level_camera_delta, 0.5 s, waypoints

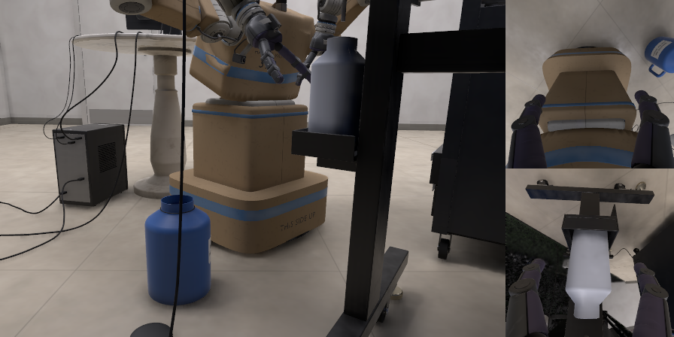R 86 -19 736, 56 73 -38, 56 0 83, 126, tips 0 -74 146, 0 74 147. L 192 -20 1182, -16 97 16, -69 0 -73, 126, tips 0 75 146, 0 -74 147. Camera 547, 0 22 98, 100 -2 0

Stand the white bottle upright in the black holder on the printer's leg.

R482494512501500501500t500500500i500500500 L500500500
